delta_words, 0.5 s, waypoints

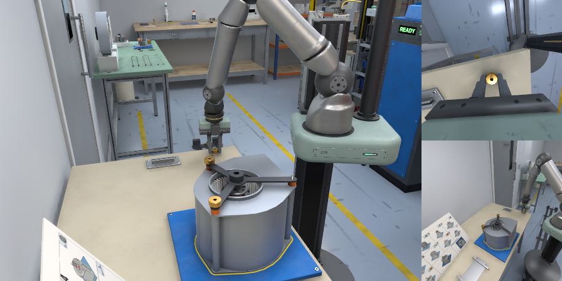R 4 571 1150, 0 100 0, 99 0 10, 25. Base. Camera 586, -1 42 91, 100 2 0

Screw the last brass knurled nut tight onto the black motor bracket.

R right 9 up 36 near 25 ccw 6 close 25 B500500500
